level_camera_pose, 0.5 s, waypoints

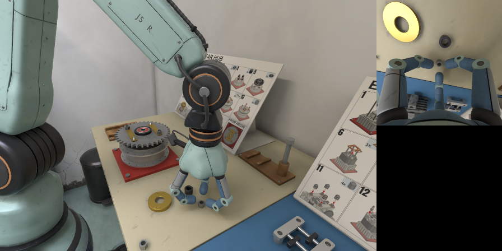R 32 328 322, -1 100 0, 96 1 28, 25, tips 0 -20 133, 18 10 133, -18 10 132. Base. Camera 345, 0 42 91, 100 -1 0
R508582330499600500596501528025t500500500i500500500m500500500 B500500500

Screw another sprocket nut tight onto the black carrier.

R508586330499600500596501529025
